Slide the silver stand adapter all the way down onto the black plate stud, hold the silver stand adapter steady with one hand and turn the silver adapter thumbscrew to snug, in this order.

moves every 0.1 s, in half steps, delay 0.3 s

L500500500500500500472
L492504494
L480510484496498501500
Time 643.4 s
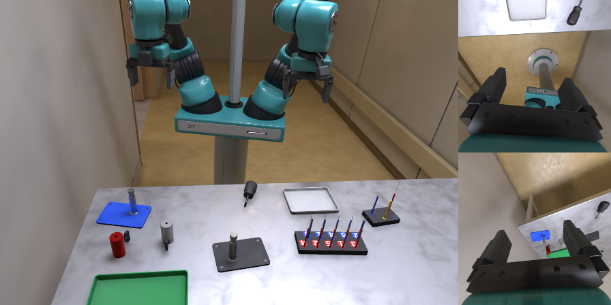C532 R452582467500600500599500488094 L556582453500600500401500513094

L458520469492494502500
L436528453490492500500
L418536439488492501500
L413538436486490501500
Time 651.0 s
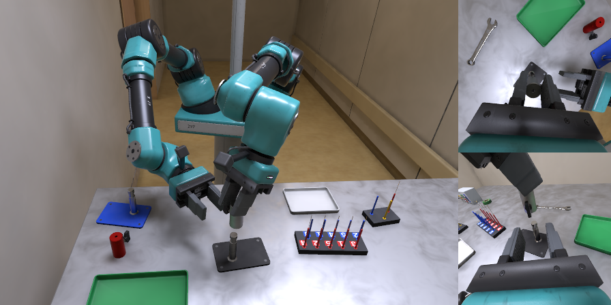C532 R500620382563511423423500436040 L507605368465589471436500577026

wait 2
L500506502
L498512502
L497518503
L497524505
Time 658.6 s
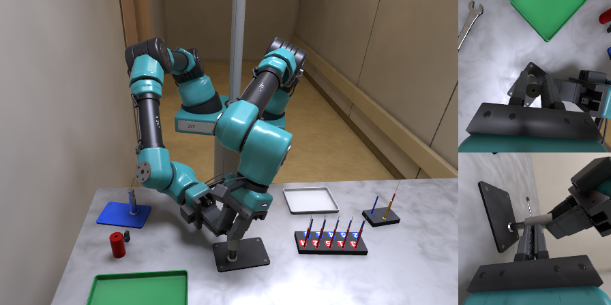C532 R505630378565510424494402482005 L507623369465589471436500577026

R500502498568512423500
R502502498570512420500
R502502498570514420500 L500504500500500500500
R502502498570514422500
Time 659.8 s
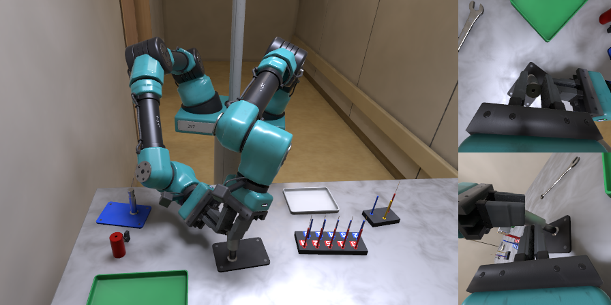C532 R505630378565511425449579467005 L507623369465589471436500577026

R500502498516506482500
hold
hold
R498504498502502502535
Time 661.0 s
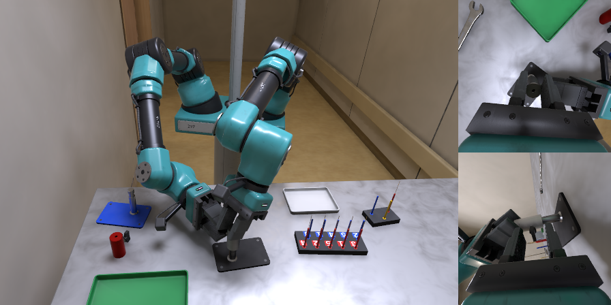C532 R505630378564511424493599508040 L507623369465589471436500577026

R500500500445490566500
R500500500437490574500
R500500500432488579500
R500502500434488579500
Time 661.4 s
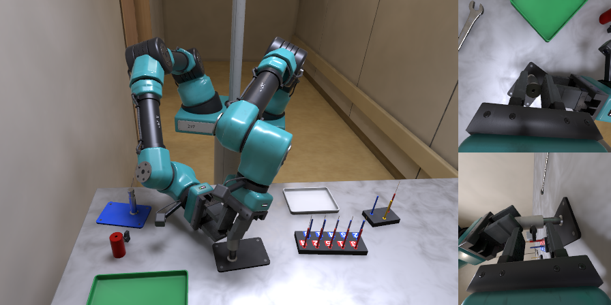C532 R505630378565511424475596493040 L507623369465589471436500577026

R498500498432488579500
R500500500432488581500
R500500500434488581500
R500500500434488579500
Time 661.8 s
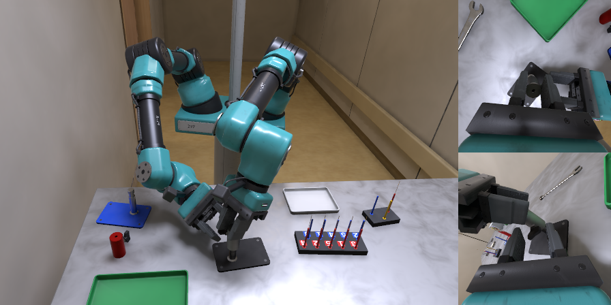C532 R505630378564511424432554450040 L507623369465589471436500577026

R500500500434488577500
R500500500434488579500
R500500500434488579500
R500500500432488579500
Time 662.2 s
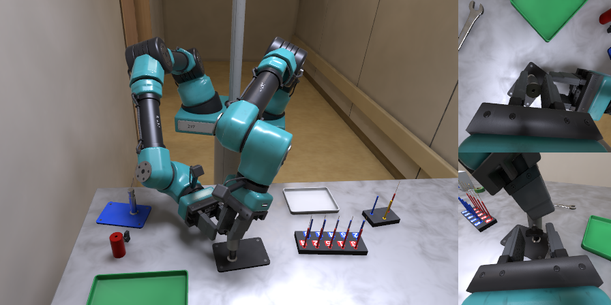C532 R505630378564511424427478435040 L507623369465589471436500577026

R500502500434488579460
R500500500439490574500
R500500500450492561500
R500500500473494533500
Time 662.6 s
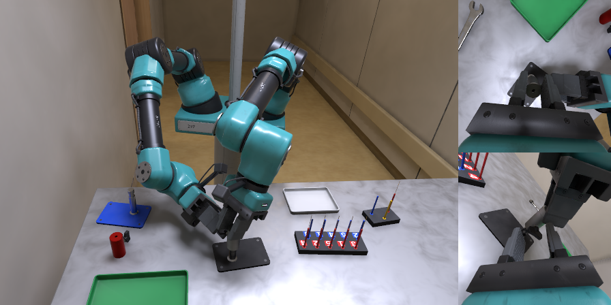C532 R505630378564511424465416459040 L507623369465589471436500577026

hold
hold
R502502500508502492500
R502504500529506467500
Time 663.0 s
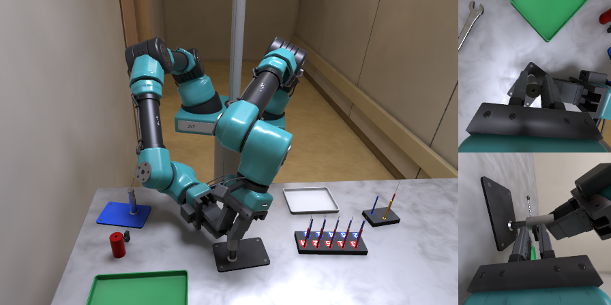C532 R505630378564511424507401491012 L507623369465589471436500577026

R500504498550510441500
R500502498562512428500
R500502498566512423500
R500502498570514420500
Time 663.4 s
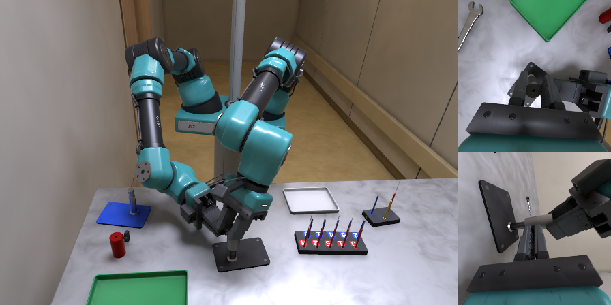C532 R505630378565510424496401483005 L507623369465589471437500578026

R500502498570514420500
R502502498570514420500
R502502498570512420500
R502502498568512423500
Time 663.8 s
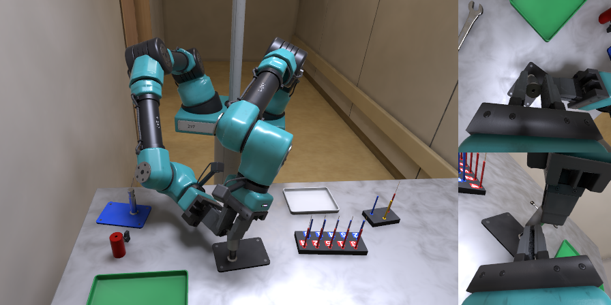C532 R505630378565510425446437445005 L507623369465589471437500577026

R500502498568512423500
R500502498568512423500
R500502498568512423500
R500502498570512420500
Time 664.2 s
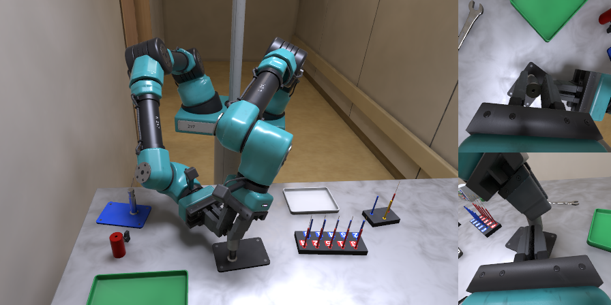C532 R505630378565510424424511436005 L507623369465589471436500577026

R500502498570514420500
R500502498565514426500
R500502498562514428500
R499502496544510449500
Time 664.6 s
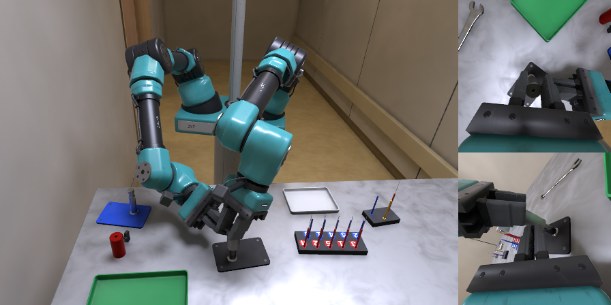C532 R506630378565510425447577465005 L507623369465589471436500577026

R498502498521506477500
hold
hold
R498504498500502502535
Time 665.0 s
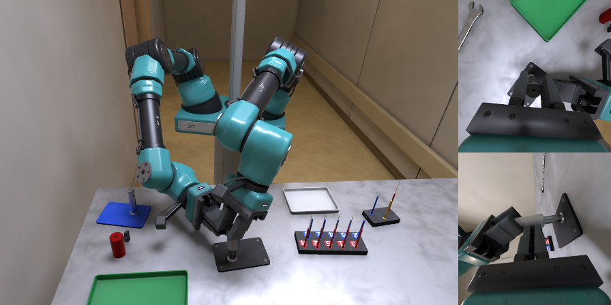C532 R506630378565510425491599506005 L507623369465589471437500577026

hold
hold
hold
hold
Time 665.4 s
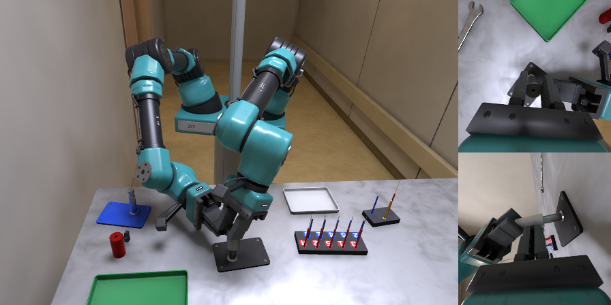C532 R506630378565510425493599508006 L507623369465589471437500577026

hold
R502498500495498507500
R500500500474496531500
R500500500453492556500
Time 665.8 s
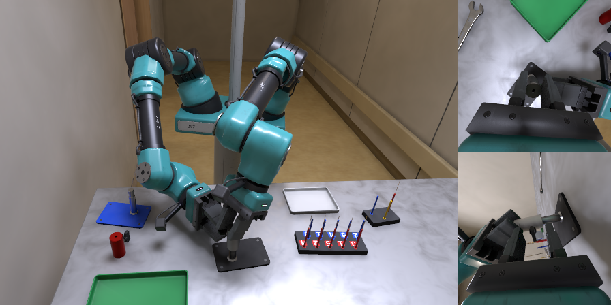C532 R505630378564511424493599508040 L507623369465589471436500577026

R500502500442490571500
R500498500435488576500
R500500500434488579500
R500500498432488579500
